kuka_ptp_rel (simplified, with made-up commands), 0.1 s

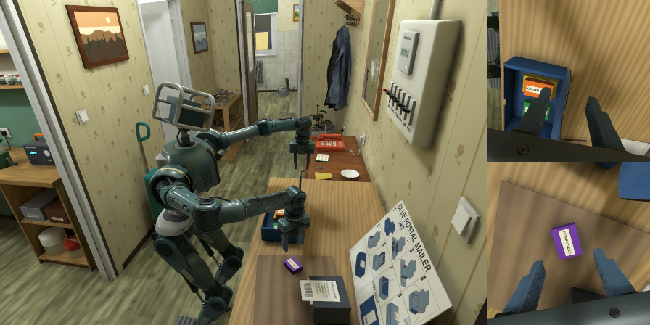R joints 106 44 -109 87 102 -84 90, 519 -252 121, -1 -1 -100, 76 65 -1, 60. L joints 99 31 -78 78 98 -103 -42, 528 155 234, 0 -10 -100, 100 -1 0, 44. Torso joints 377. Base. Camera 565 -1049 856, -23 87 -44, 97 22 -7

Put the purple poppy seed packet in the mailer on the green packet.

R: PTP_REL {A1 -2.09, A2 0.14, A3 -0.43, A4 0.05, A5 -1.40, A6 1.97, A7 -0.34}
R: GRIP(63.1)
L: PTP_REL {A1 -0.01, A2 -0.16, A3 -0.04, A4 -0.26, A5 -0.03, A6 -0.01, A7 -0.11}
